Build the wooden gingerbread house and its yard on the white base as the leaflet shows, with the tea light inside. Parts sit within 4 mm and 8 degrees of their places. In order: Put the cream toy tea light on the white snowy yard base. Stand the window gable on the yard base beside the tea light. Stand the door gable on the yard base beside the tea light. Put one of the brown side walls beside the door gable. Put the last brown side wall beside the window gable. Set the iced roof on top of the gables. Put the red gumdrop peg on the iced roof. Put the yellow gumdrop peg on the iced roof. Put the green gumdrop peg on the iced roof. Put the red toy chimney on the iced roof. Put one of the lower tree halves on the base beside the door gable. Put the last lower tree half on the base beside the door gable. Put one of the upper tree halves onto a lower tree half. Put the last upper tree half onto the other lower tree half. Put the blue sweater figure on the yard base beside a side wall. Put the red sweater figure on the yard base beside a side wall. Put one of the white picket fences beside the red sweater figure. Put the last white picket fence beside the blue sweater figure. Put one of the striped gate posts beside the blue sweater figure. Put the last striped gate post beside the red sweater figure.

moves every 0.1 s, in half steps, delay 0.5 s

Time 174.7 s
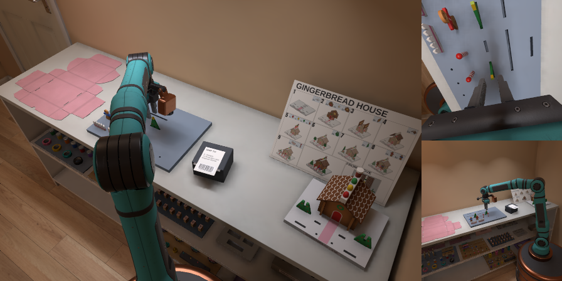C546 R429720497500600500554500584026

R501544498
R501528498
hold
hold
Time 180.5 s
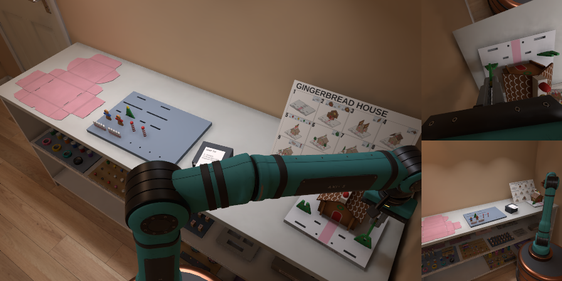C546 R602708363500600501422500562005

hold
hold
R496496499
hold
hold
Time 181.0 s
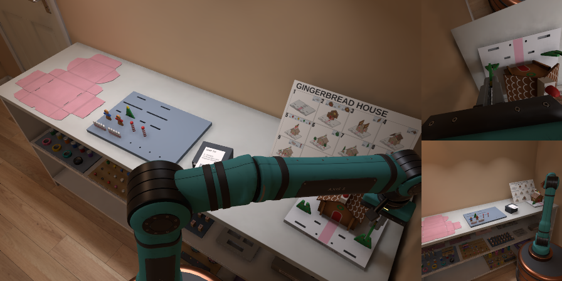C546 R602710364500600500422500562005

R496506499
R496514499
R496520499
R498522499
R498524499
R498528499
R497528498
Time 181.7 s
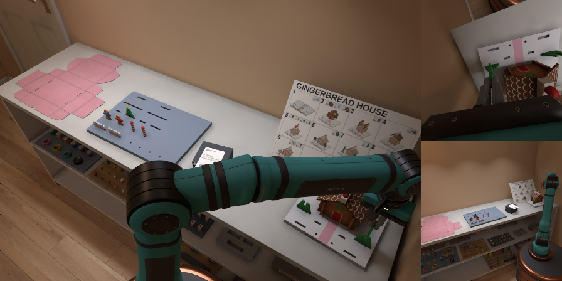C546 R602711364500600500422500562005

R497526498
R498526499
R498526499
R498526499
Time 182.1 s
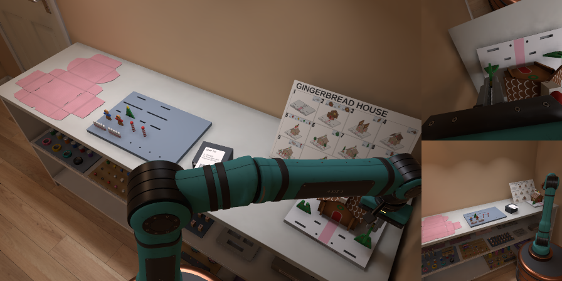C546 R602715364500600500422500562005

R498524499
R498520499
R498516499
hold
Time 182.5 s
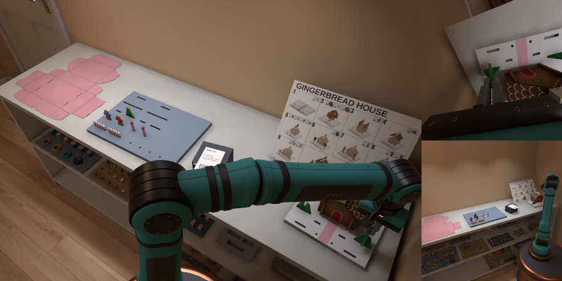C546 R602719364500600500422500562005

hold
hold
R497498498500500500513
hold
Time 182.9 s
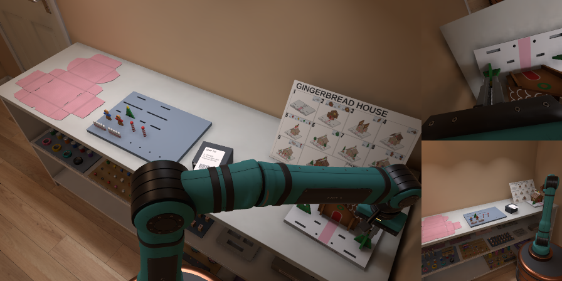C546 R602723364500600500422500562005

hold
hold
R498494499
R498476499
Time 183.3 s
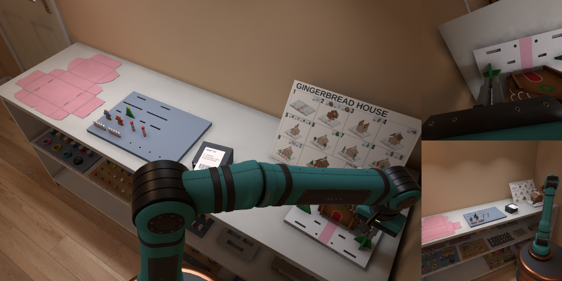C546 R602725364500600500422500562005

R497452501
R486428503
R471416507500502500500
R440420517500506500500
R407430531500512500500
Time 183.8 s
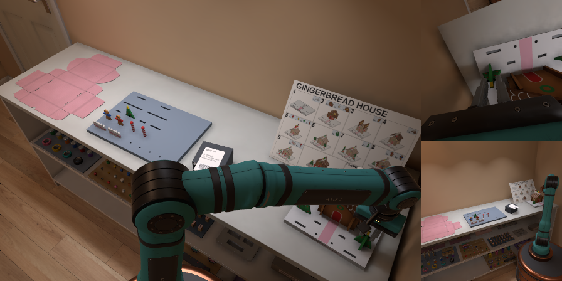C546 R602724364500600500422500562018

R376448544500520500500
R357464555500524500503
R349480563500528500500
R345490569502528501500
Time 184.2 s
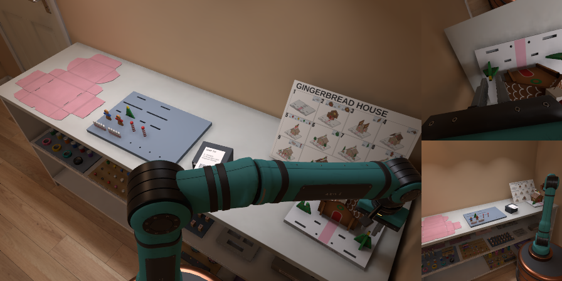C546 R599714364500600500422500563018

R344496574502530501500
R347498578502530501500
R350498583502530501500
R353498586502528501500
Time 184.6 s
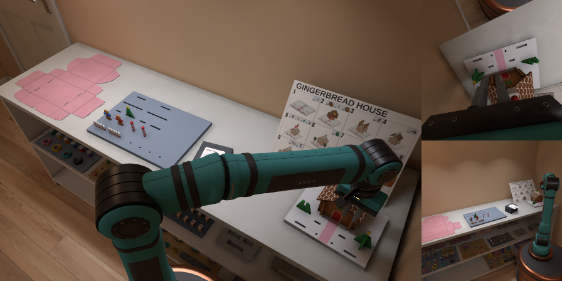C546 R581706372501600500429500570021

R355498590502528501503
R355498593502528501500
R360498596502530501500
R361498599502530501500
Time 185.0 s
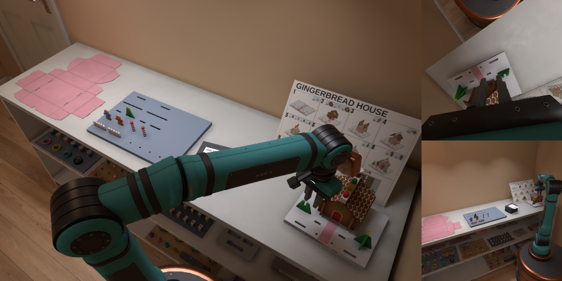C546 R559706382501600500440501580021

R364498601502530501500
R365498604502530501500
R367498608501530503500
R369498609501530503503
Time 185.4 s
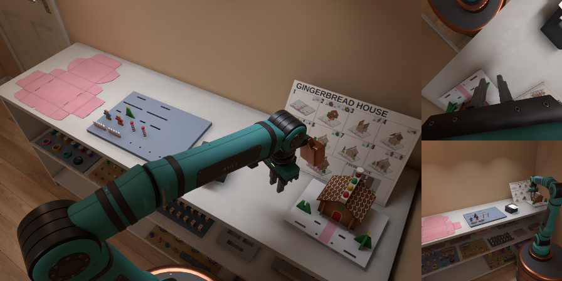C546 R536705397501600500453501588024

R369500612501528503500
R371498613503528502500
R372498614503528502500
R372498614503530502500
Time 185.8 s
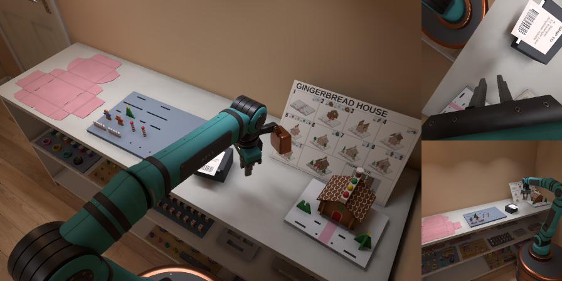C546 R512705415502600500471501596024

R374500615501530503500
R373500617501530503500
R375500618501530503500
R374498620502528501500
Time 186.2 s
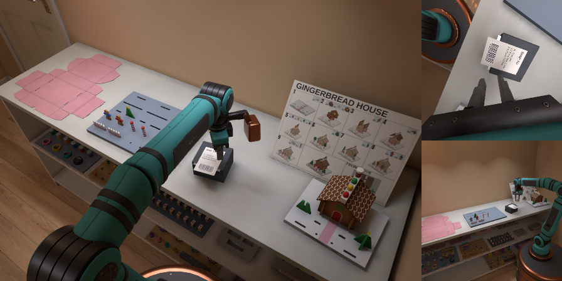C546 R492705433501600499486501599027

R374498620502528501500
R374500620502528501500
R373500617501530503500
R373500617501530503500
